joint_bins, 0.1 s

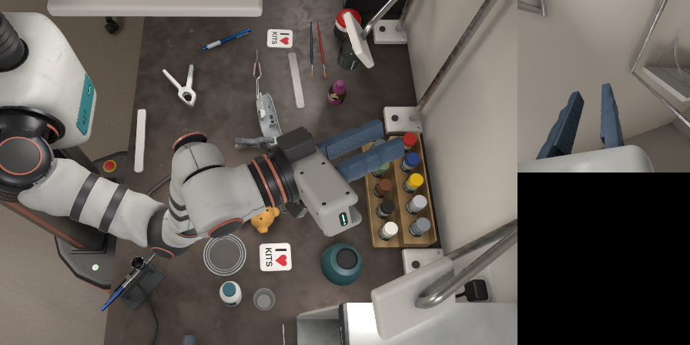R joints 60 18 109 40 -72 -30, 592 -199 453, 91 40 9, -30 80 -51, 34. Torso joints 626. Camera 448 -444 917, 1 39 -92, 100 0 1

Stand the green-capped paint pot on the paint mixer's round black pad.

126 117 119 117 125 131 89 128
